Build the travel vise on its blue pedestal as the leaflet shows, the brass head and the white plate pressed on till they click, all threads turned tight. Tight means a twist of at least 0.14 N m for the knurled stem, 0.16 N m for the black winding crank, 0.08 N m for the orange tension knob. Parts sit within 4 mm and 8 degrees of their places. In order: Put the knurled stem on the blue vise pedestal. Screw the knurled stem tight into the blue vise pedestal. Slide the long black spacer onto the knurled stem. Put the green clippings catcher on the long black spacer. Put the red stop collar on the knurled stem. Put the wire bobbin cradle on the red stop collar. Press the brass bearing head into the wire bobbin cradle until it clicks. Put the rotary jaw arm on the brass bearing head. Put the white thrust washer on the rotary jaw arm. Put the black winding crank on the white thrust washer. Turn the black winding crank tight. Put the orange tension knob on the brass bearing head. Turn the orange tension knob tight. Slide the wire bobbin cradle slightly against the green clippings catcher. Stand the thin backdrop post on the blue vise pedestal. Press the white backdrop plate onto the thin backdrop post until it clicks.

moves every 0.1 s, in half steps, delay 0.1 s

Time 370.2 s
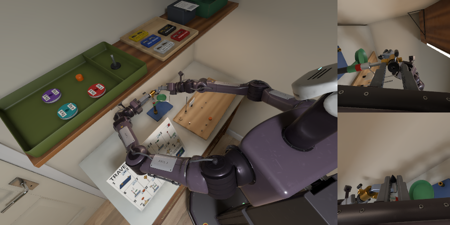C554 R476692442411535530546571553012e609653393 L460687420566500575516402486031e467652305

L504498498450500445500
L507498497471500468500
L505496496491500492500
L505498496
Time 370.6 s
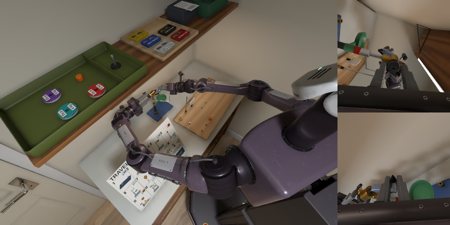C554 R476692442411535530546571553012e609653393 L460687420566500575483403515031e468652307

hold
hold
hold
L511496505501500498500
L517496511
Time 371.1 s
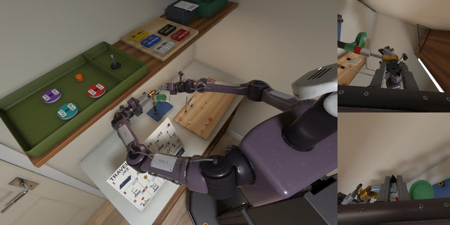C554 R476692442411535530546571553012e609653393 L460687420566500575483403515031e468652307

L515498510
L508496503500498500469
hold
L505498496500500500500
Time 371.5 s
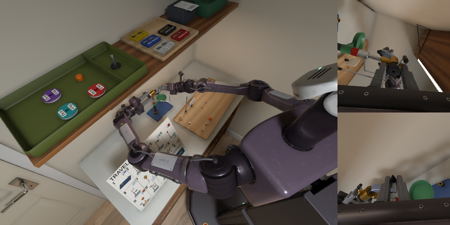C554 R477692442411535530546571553012e609653393 L462687422565500576482403515031e469653308

hold
hold
hold
L505496496502500504500
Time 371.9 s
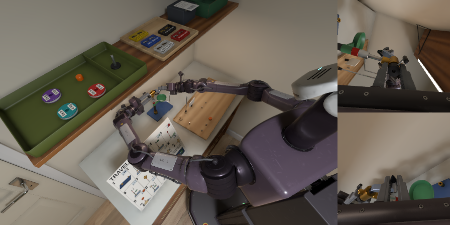C554 R476692442411535530546571553012e609653393 L462687422565500576482403515024e469653308

L505496496513500516500
L505496496528500531500
L505496496541500547500
L505496496550500558500
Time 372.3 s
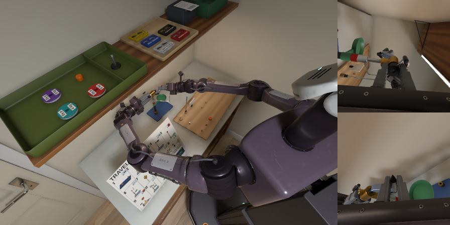C554 R476692442411535530546571553012e609653393 L462687422566500576499400500024e468652308

L505496496555500561500
L507496497555500561500
L507496497552500559500
L507498497546500553510
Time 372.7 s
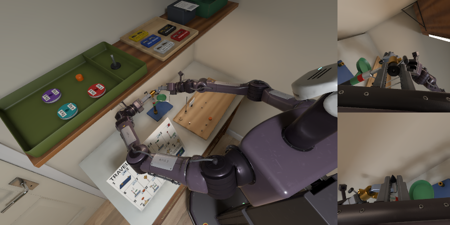C554 R476692442411535530546571553012e609653393 L462687422566499575544419461024e468652306

L504498498526500532507
L504498498508500510500
hold
hold
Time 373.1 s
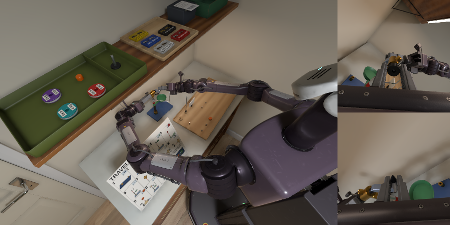C554 R476692442411535530546571553012e608653393 L462687422566500575558437449031e468652307

hold
L503496495
L498496489
L492496483498500496500
L493496486481500478500
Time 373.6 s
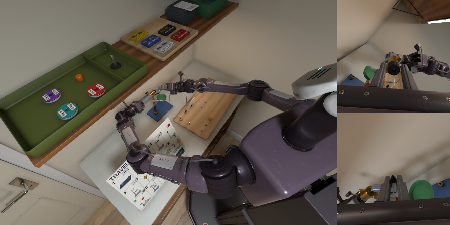C554 R476692442411535530546571553012e609653393 L461687421566500575558437449031e468652306

L499498494461500457500
L504498498443500438500
L506498499432500422500
L504498498428500417500
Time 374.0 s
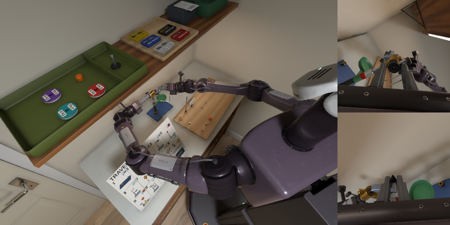C554 R476692441411535530546571553012e609653393 L460687420566500575534411470031e467652305

L505498496426500416500
L505498496426500416500
L505500496426500416500e516496544
L507498497430502421500
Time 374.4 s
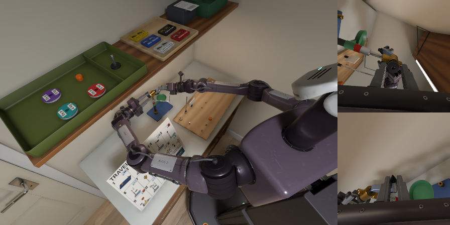C554 R476692442411535530546571553012e609653393 L460687420565499576470408525031e468652307

L508496498437502429500
L507496497461500457500
hold
hold
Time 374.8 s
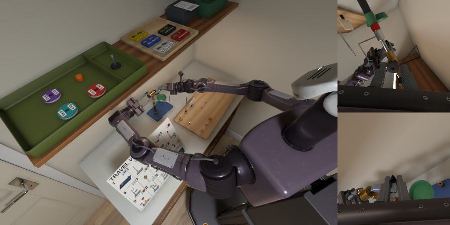C554 R476692442411535530546571553012e609653393 L459687420565500576433452557031e471651314

hold
hold
L515498503499502502500
L523498508
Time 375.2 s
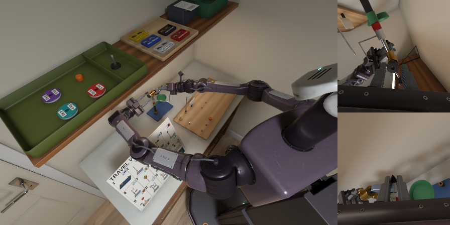C554 R476692441411535530546571553012e609653393 L459687420565500576433452557031e471651314

L519496508
L512496501500500500469
hold
hold
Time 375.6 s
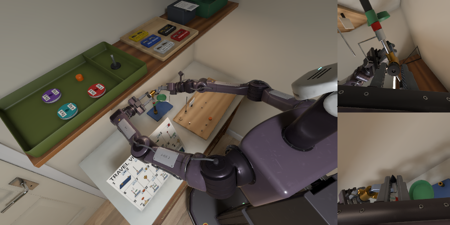C554 R477692442411535530546571553012e609653393 L462687422566501575434452558031e471651315

hold
hold
hold
L507496497502500504500
L507496497518500520500
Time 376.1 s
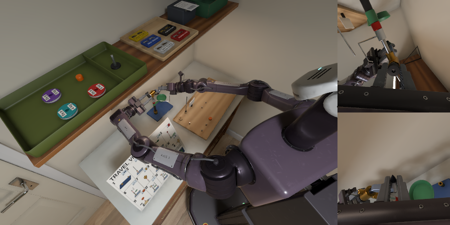C554 R476692442411535530546571553012e609653393 L462687422566501575434452558024e471651315

L507496497535500538500
L505496496550500555500
L507496497558500568500
L507496497563500571500
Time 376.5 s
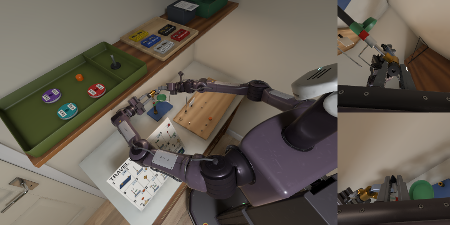C554 R476692442411535530546571553012e609653393 L462687422566501575457418539024e470652312

L507496497564500573500
L507496497564500573500
L507496497564500573500
L507496497564500573500
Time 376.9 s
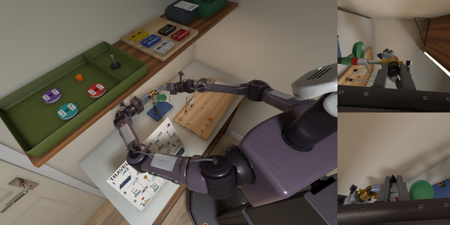C554 R476692442411535530546571553012e609653393 L462687422566501576511401491024e468652307

L507496497564500573500
L507498497561500570500
L507498497554500563510
L507498497533500537507
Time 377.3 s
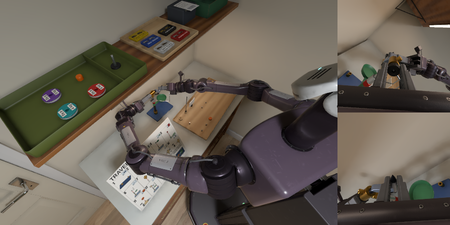C554 R476692442411535530546571553012e609653393 L462687422565500576558436450024e467652306

hold
hold
L507498497498500499500
hold
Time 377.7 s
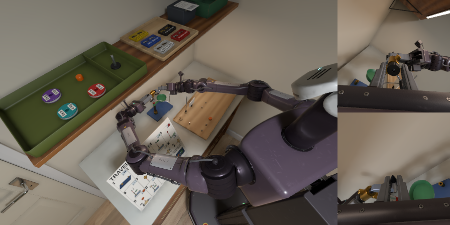C554 R476692441411535530546571553012e609653393 L462687422565500576564447445031e467652306

L501496496
L495498489
L490498483497500498500
L493496486485500483500
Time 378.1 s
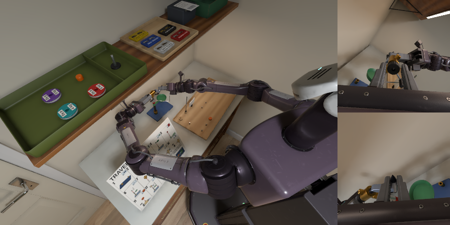C554 R476692442411535530546571553012e609653393 L461687420565500576564446445031e467652305

L500496493472500467500
L504498498458500452500
L506498499447500440500
L506498499443500435500
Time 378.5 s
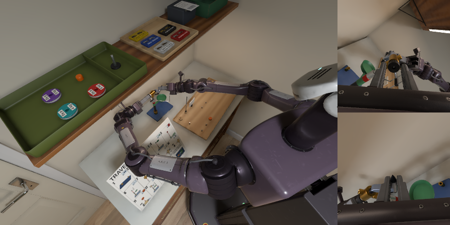C554 R476692441411535530546571553012e609653393 L460687419565500576544418463031e467652304

L504498498443500435500
L504498498445500439500
L505498496452502446500
L504496498471500468500
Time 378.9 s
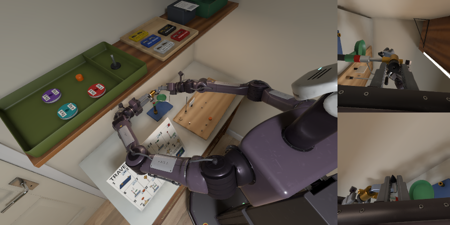C554 R476692442411535530546571553012e609653393 L460687420565501576497400503031e467652305

L506496499
L505498496500500500500
hold
hold
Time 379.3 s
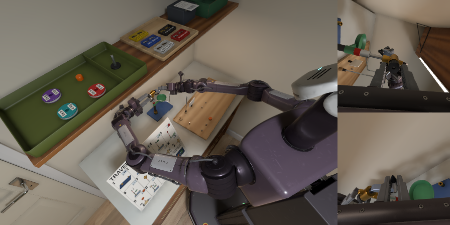C554 R476692442411535530546571553012e609653393 L460687419566501576487401512031e468652306

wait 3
L504498498
hold
hold
L506496499
hold
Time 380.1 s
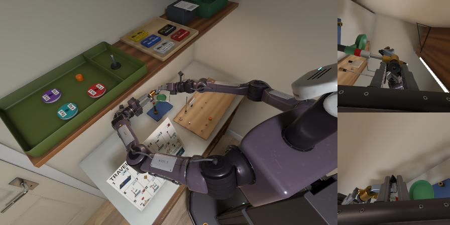C554 R476692442411535530546571553012e609653393 L460687420566501576488401511031e468652307

L509496501
L514496507
L515494510501500498500
L511494505
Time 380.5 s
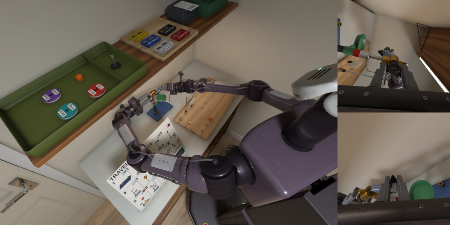C554 R476692441411535530546571553012e609653393 L461687421566501575488401511031e468652307

L507496500500500500469
hold
hold
hold
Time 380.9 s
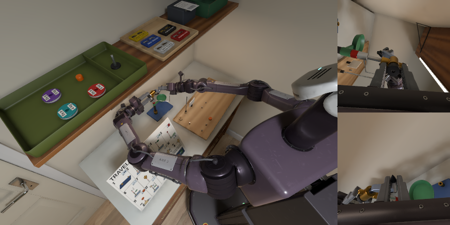C554 R476692442411535530546571553012e609653393 L462687422566500575487401511031e468652308

hold
hold
L505496496506500509500
L505496496520500523500
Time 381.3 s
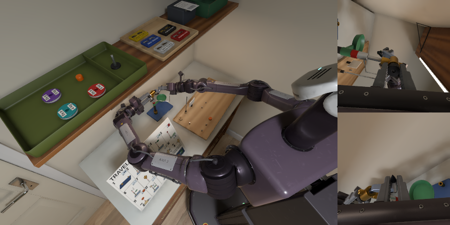C554 R476692442411535530546571553012e609653393 L462687422566500575487401511024e468652308

L505496496535500541500
L505496496546500553500
L505496496553500560500
L505496496555500561500
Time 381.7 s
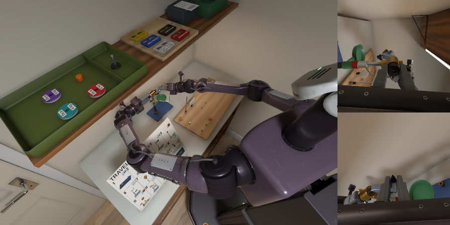C554 R476692441411535530546571553012e609653393 L462687422566500575516402487024e468652307

L504496498553500560500
L506496499550500558500
L504498498539500543510
L504498498517498518507
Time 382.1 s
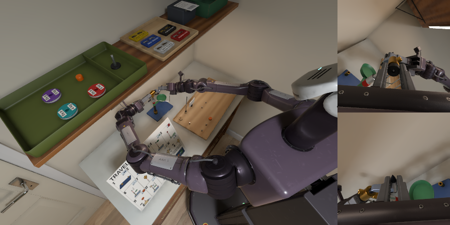C554 R476692442411535530546571553012e609653393 L462686422566500575556433451024e468652307

L504498498502498504500
hold
hold
hold
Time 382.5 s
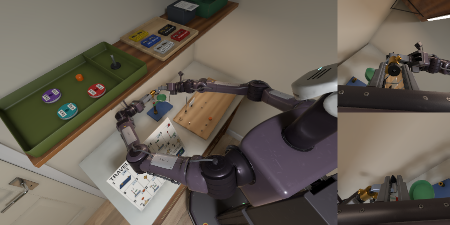C554 R476692441411535530546571553012e609653393 L462686422566500575561442447031e468652307

L501498491
L494496484
L492496483491500489500
L497496491474500468500
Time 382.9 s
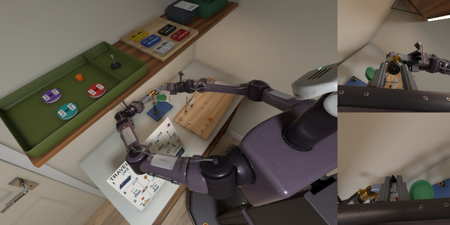C554 R476692442411535530546571553012e609653393 L461687421565500576561441447031e467652305

L504498498452500446500
L506498499436500427500
L504498498430500419500
L504498498428500417500
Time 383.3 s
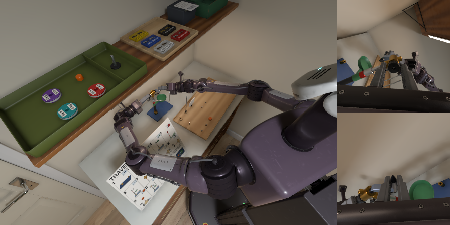C554 R476692442411535530546571553012e609653393 L460687420565500576531409473031e467652305

L504498498426500416500
L505498496426502416500
L507498497427502419500e516492547
L507498497430500421500
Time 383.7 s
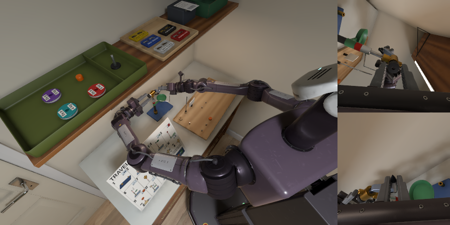C554 R476692441411535530546571553012e609653393 L460687420566500575467410528031e468652308

L507496497450500442500
L508496496476502474500
hold
hold
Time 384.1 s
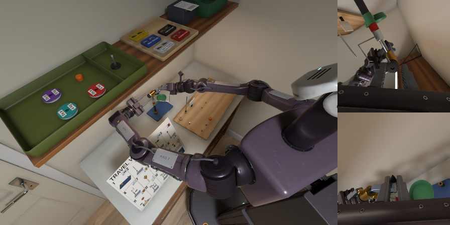C554 R476692442411535530546571553012e609653393 L460687420566500575436447556031e470651314

hold
hold
hold
L508498496
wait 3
L511496502500498500500
